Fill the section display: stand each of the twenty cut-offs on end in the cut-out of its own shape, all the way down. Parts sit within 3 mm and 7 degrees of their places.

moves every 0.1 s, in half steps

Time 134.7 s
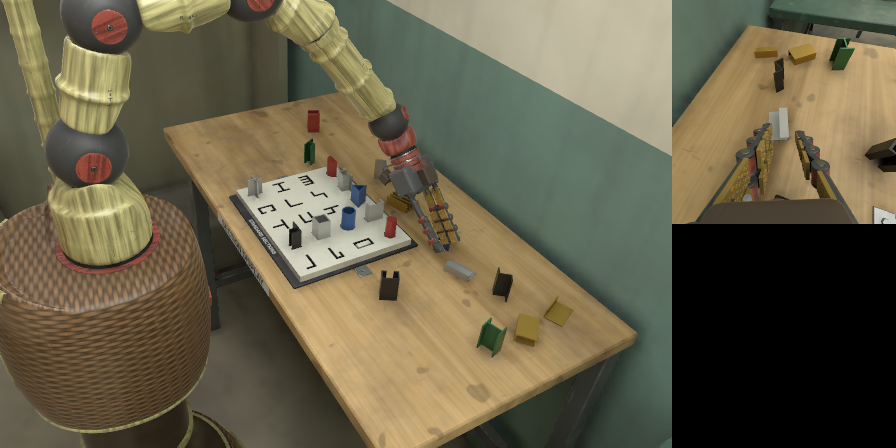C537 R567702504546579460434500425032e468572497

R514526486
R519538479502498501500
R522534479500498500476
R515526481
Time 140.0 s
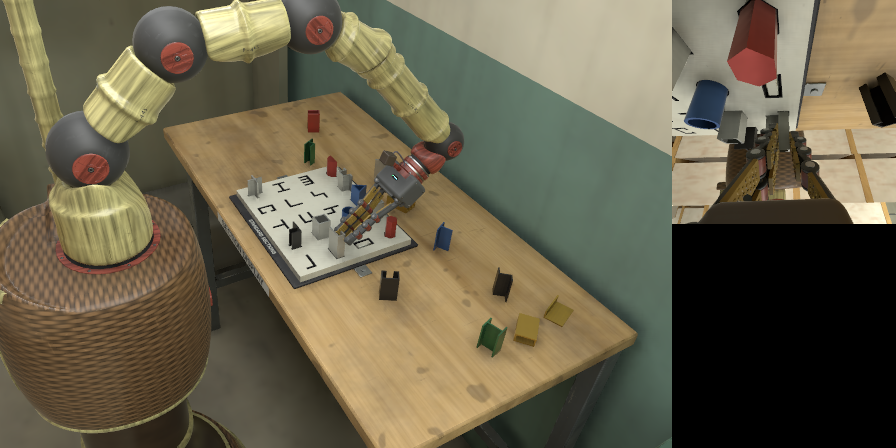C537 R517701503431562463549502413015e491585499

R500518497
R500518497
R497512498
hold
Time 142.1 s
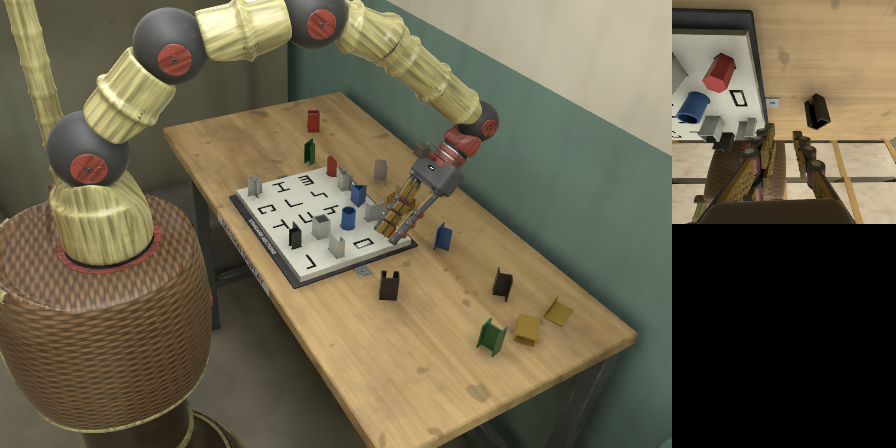C537 R540691493445577466555502417025e492579490

R591476399522486466500
R591486399523486465500
R590492397525486466500
R588496396525486466500
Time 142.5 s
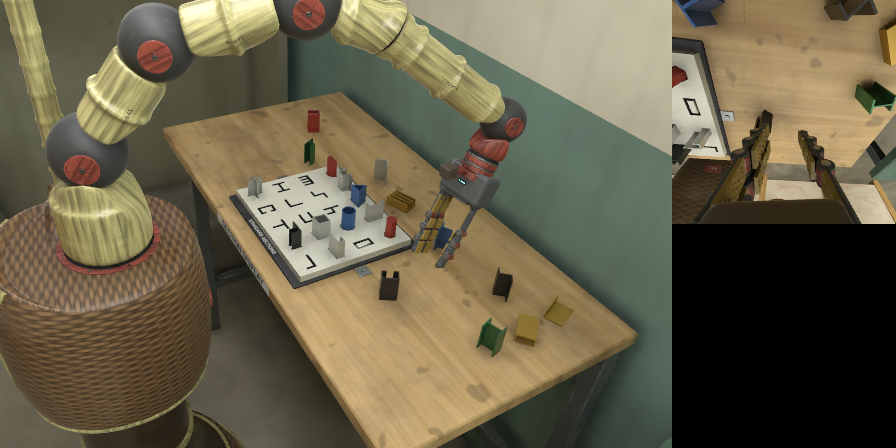C537 R557688476464590475562502421041e490571476

R586500395526486467500
R584504395526486467500
R577510400525486469500
R568514411522488472500
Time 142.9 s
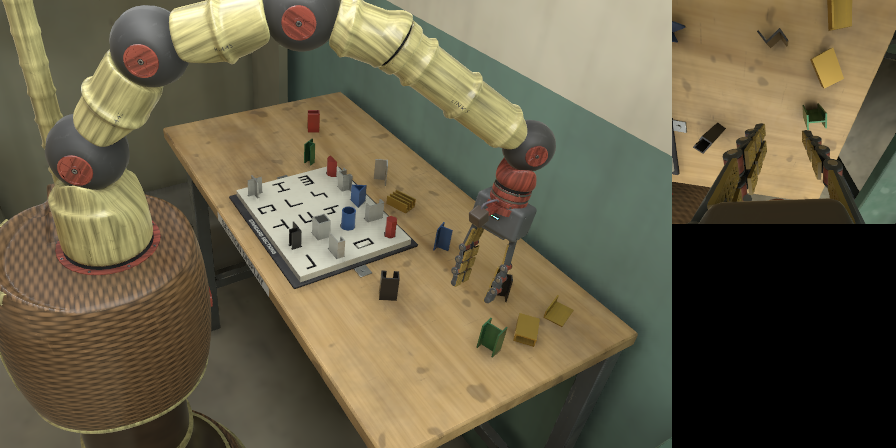C537 R574688455486598490569502428052e490569461

R550520435517490478500
R530526462511494486500
R510524487
R501512498
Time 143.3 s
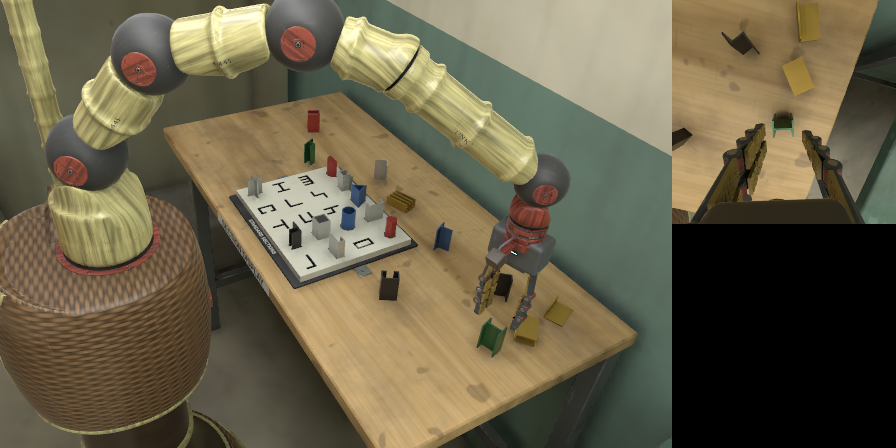C537 R584693443499600501573501432052e491573453

R498502503
Re502516501
hold
hold
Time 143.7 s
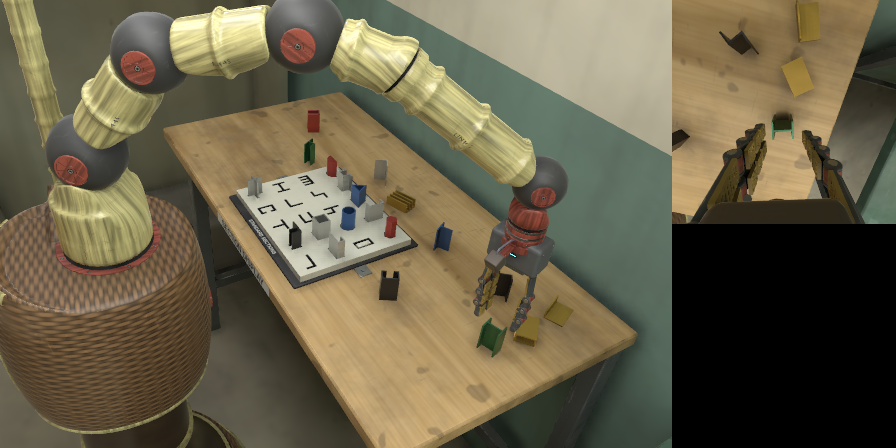C537 R584694443499600500573501432052e491573453

R498514503
R498532506500500497500
R495546506
R498542503501500498460
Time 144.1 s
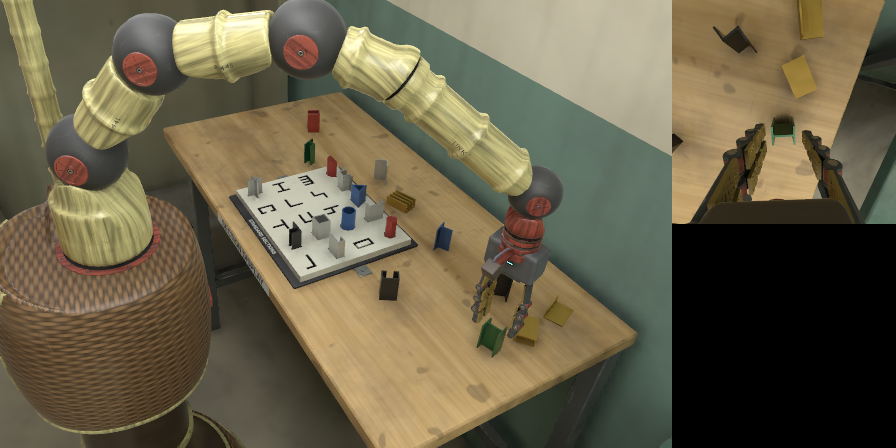C537 R584700443500600500573500432052e492576453

R496532502500500500460
R497522500500500500460
hold
R496500502
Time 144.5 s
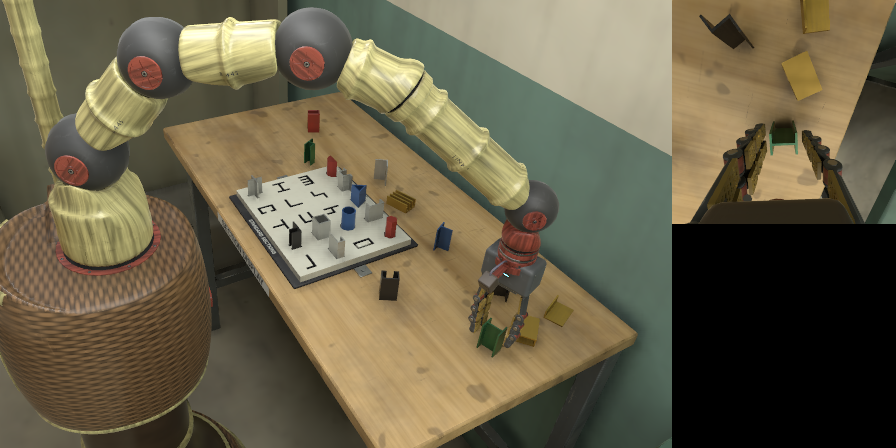C537 R584706444500600500573501432050e494579453

R497496500498500499460
R497496500500500500460
R499496502500500500464
hold
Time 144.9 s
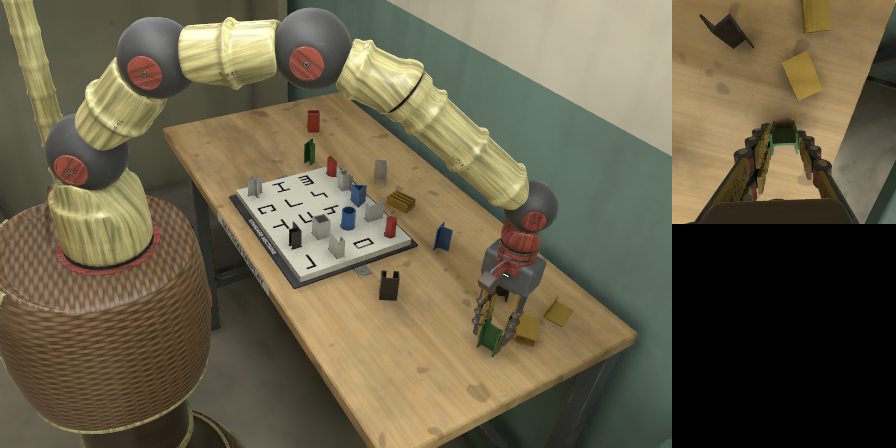C537 R584706443500600500573500432035e494579453

hold
R496494502
R496486502
R497476500
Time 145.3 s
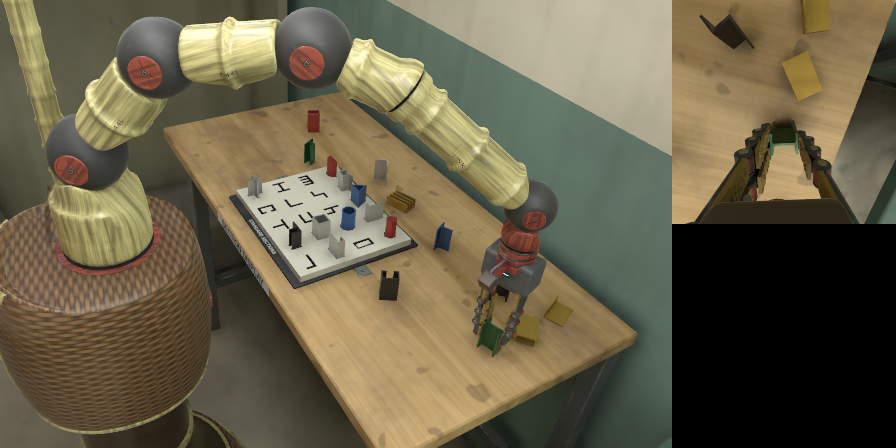C537 R584705444500600500573500432035e494579453

R497460500
R496448499
R497446500
R497452500
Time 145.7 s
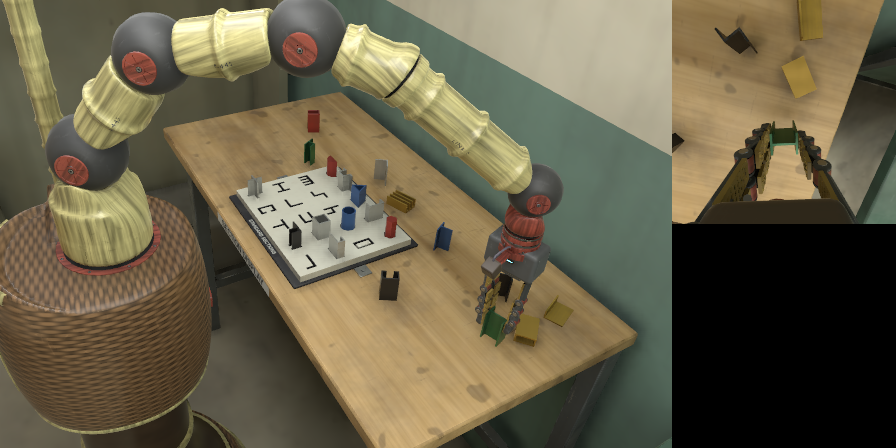C537 R584697443500600500573500432035e491574453

R496472502
R499486502
hold
hold
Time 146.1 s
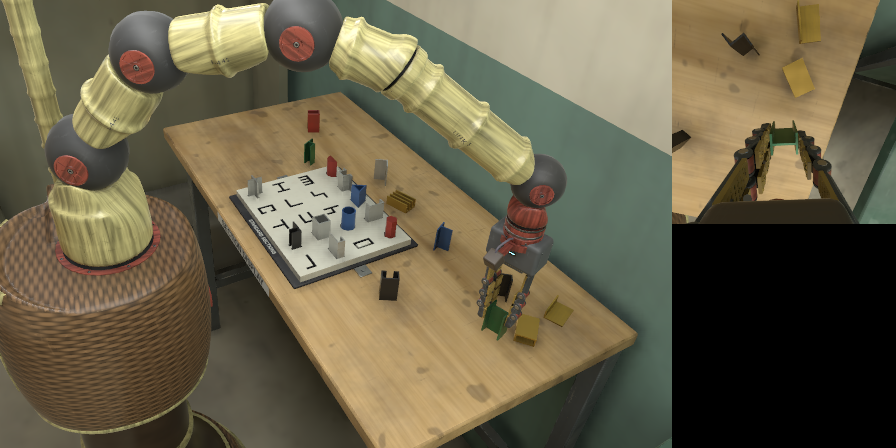C537 R584694444500600500573500432035e491573454

hold
hold
hold
R495494503
hold
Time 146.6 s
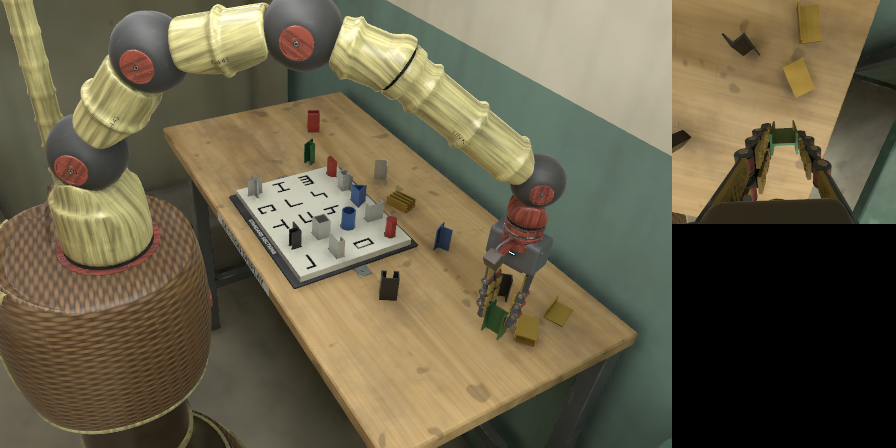C537 R584694444500600500573500432035e491573454

R496494505
hold
hold
hold
R486484514500502500500
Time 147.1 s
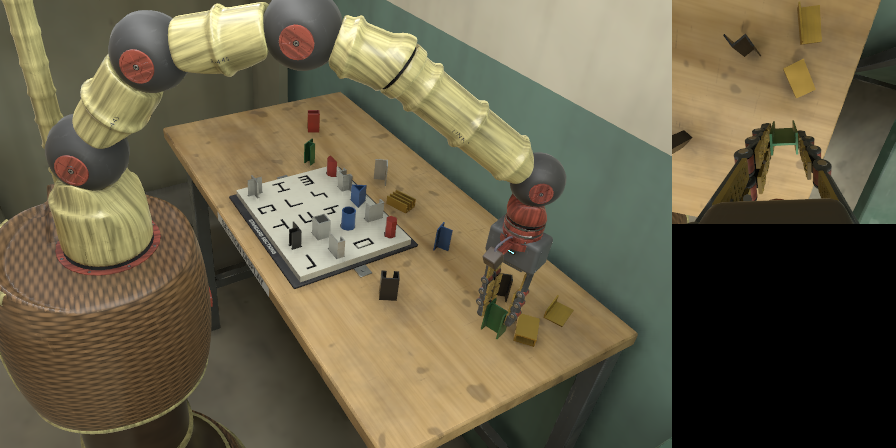C537 R584694444500600500573500432035e491572454

R473472534500504500500
R453462565498504499500
R437464588500506500500
R426470605500508500500
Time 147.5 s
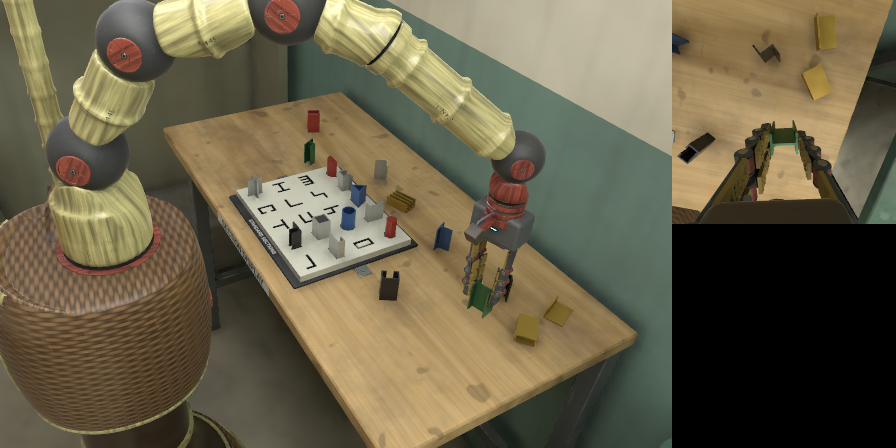C537 R576688455501600500571499430035e483564460

R424474611502508501500
R421482611500508503500
R421486611502508501500
R417490610502508501500
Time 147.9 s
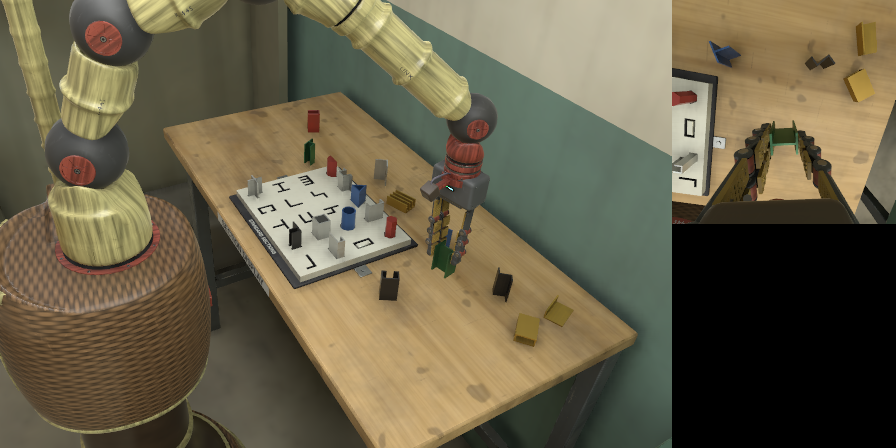C537 R561685477501600499567499426035e473555470

R417490610502506501500
R415492609502506501500
R415496609502508501500
R414498608502508501500
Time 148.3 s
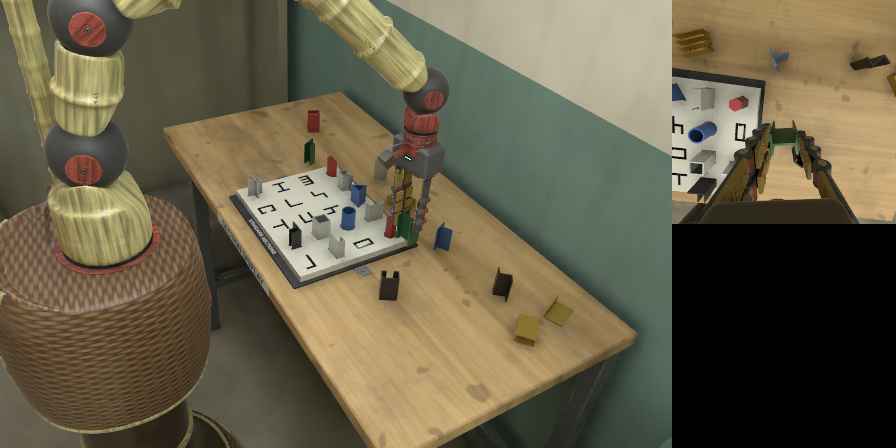C537 R544683499501600499563499422035e462549479

R414498605503506502500
R410496603503506502500
R409498601502508501500
R406500599502508501500
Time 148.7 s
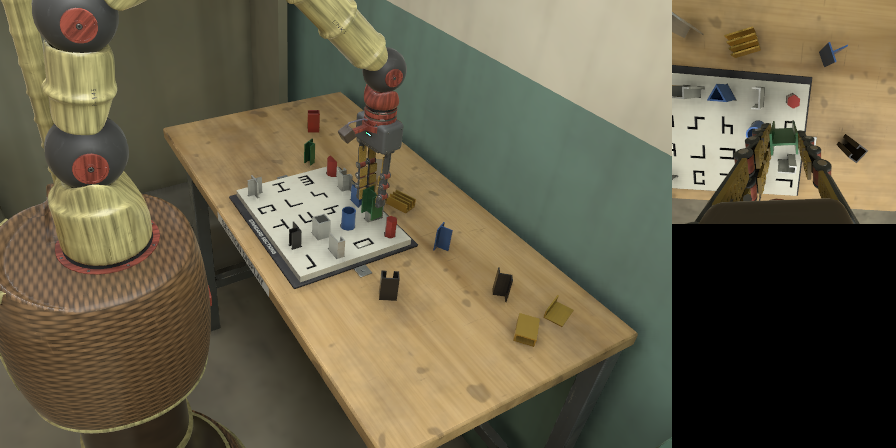C537 R527683520501600499559499419035e453545487

R405500596502506501500
R402502593503506502500
R401504592502506501500
R399506588502506501500
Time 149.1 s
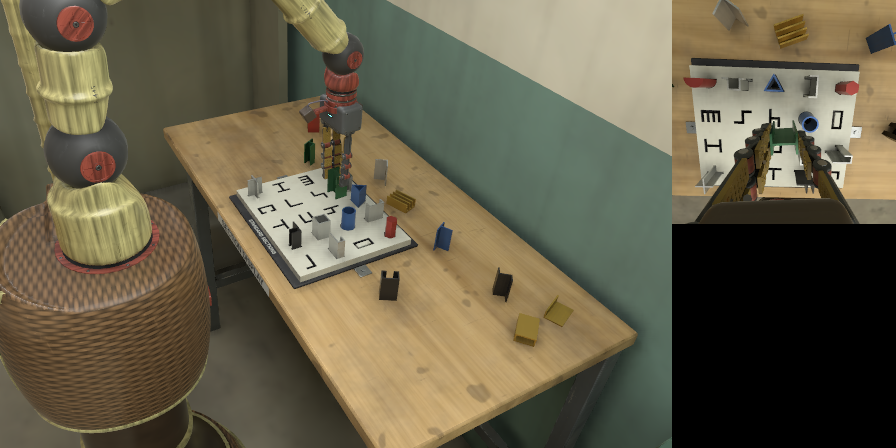C537 R507684539501600499555499417035e444543493

R396508586502506501500
R394512582503508502500
R395518577503508502500
R405520568503506502500
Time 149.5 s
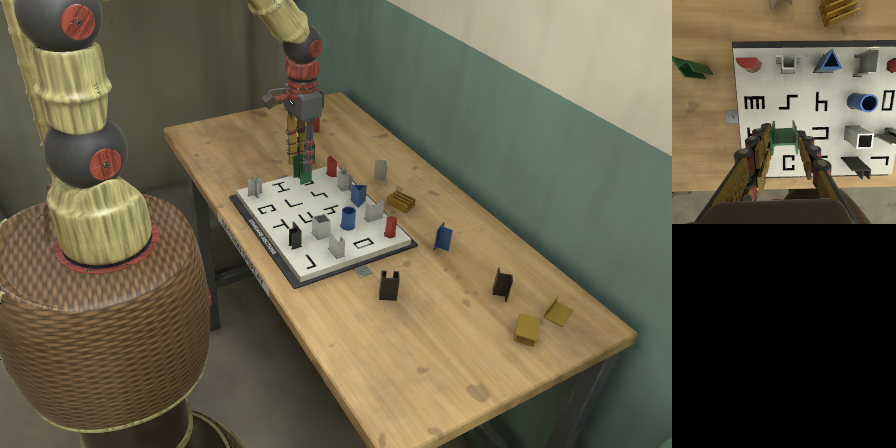C537 R486687556501600499551499414035e436543500

R419524553503504502500
R451530533502504501500
R477536513
R496528502
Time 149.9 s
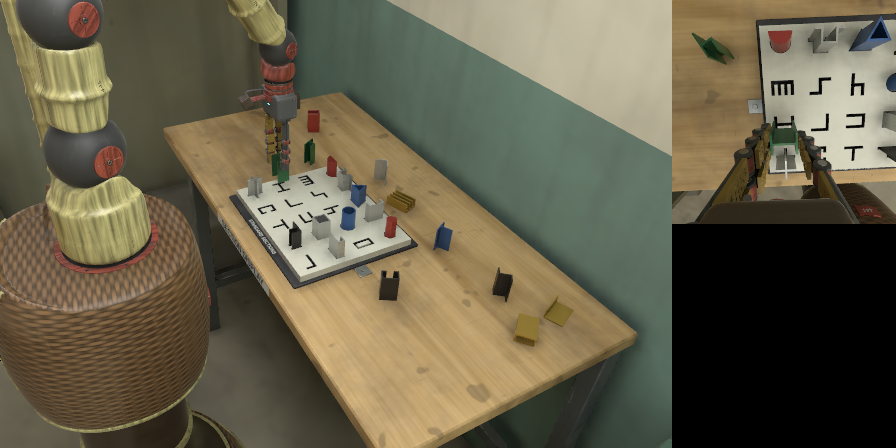C537 R475694564500600499549499413035e434546506

R498514499502500501500
R500502497
hold
hold
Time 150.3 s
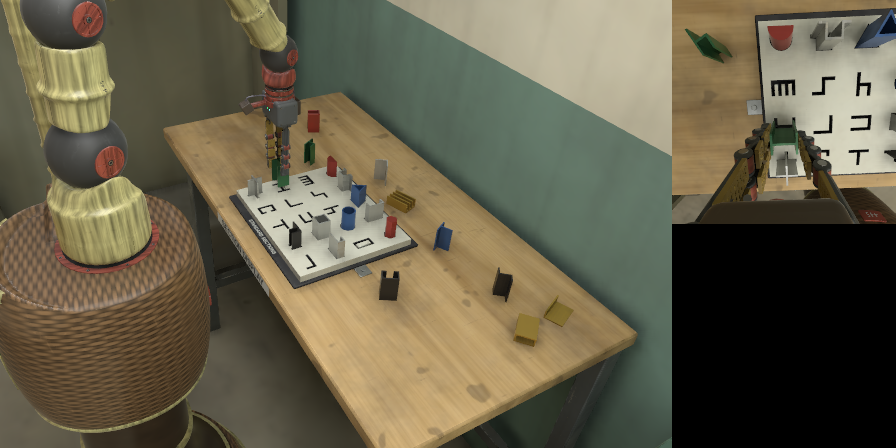C537 R475696564500600500549500413035e434547507

hold
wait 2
R500496497
R501496496
hold
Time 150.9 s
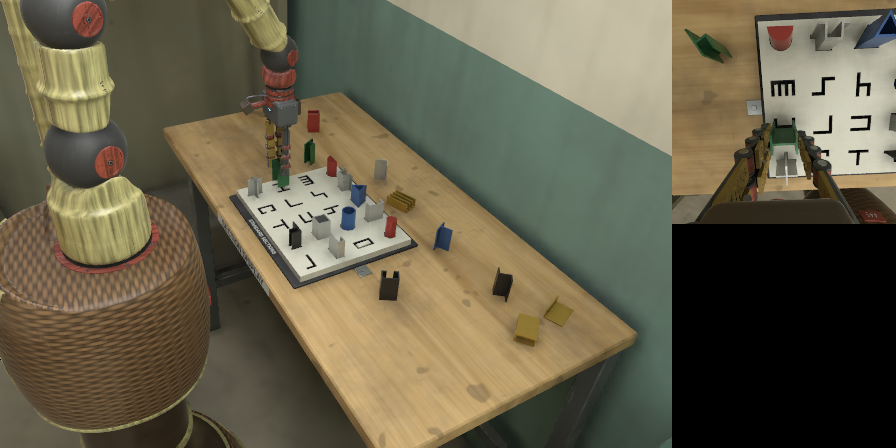C537 R475696564500600500549500413035e435547507

R501498496
hold
hold
R498500496
R498504496
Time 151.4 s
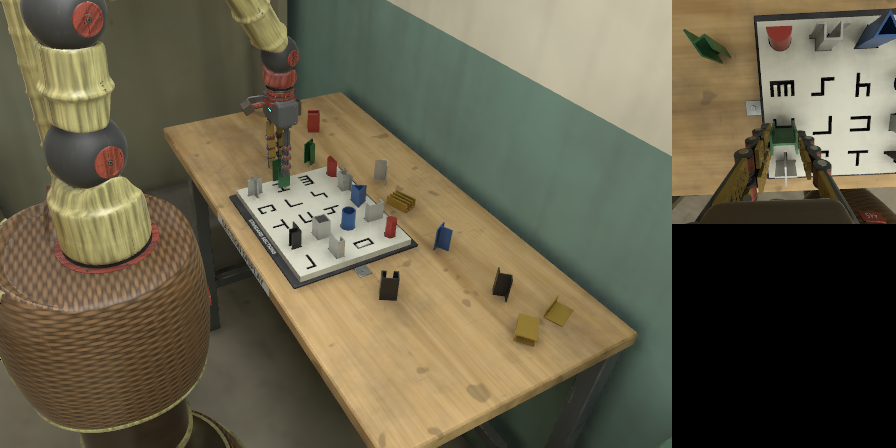C537 R475696564500600500549500413035e435547507

R498510496
R500512497
R500516497
R500518497
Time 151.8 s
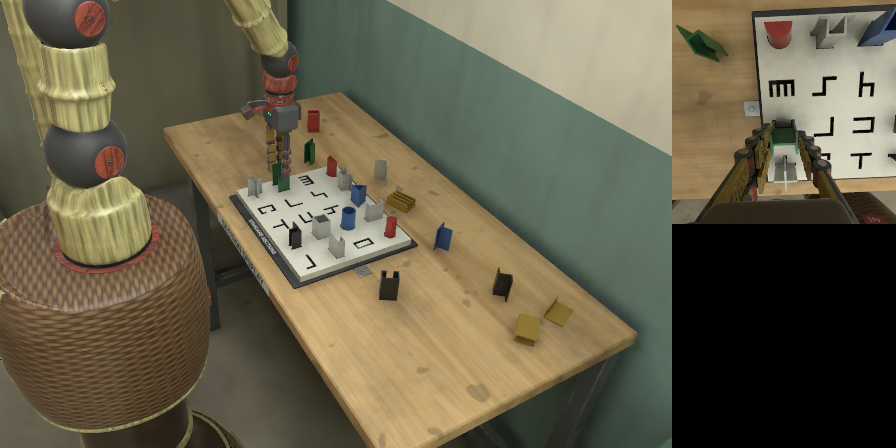C537 R475700564500600500549500413035e436549509

R500518497
R500516497
R500510497
hold
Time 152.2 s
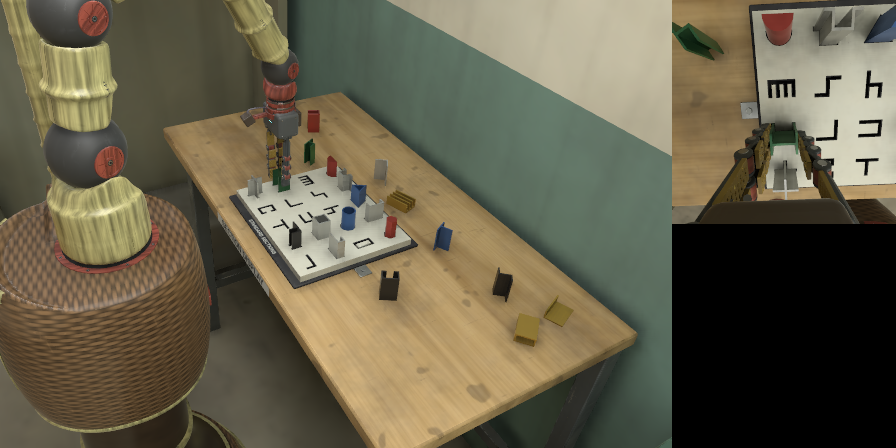C537 R476703564500600500549500413035e437551510

hold
R500488497
R500474497
R500454497
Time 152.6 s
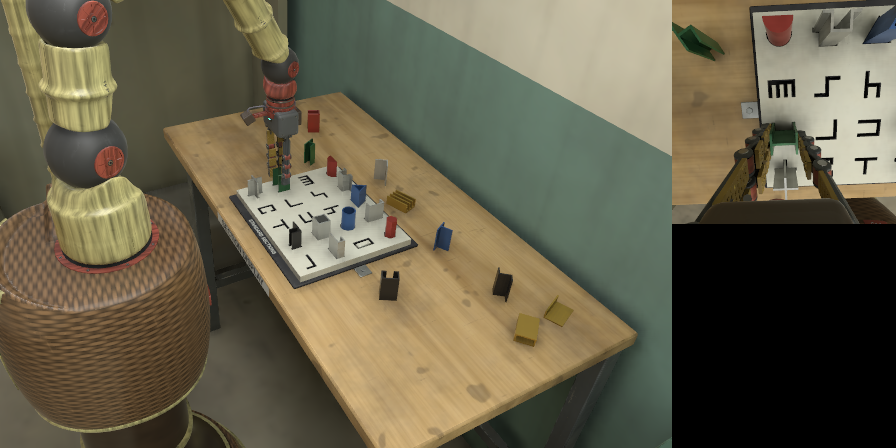C537 R476702564500600500549500413035e437550510

R498448496
R498468496
R498496496
R500508500
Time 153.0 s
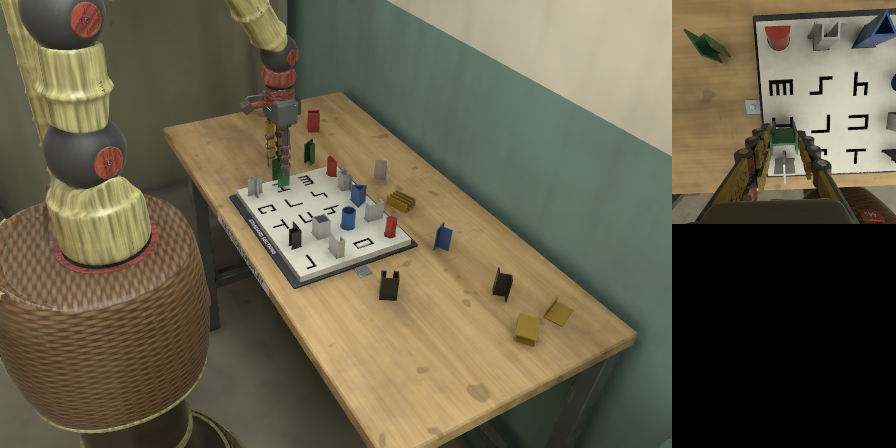C537 R475696563500600500549500413035e435547507

hold
hold
hold
hold
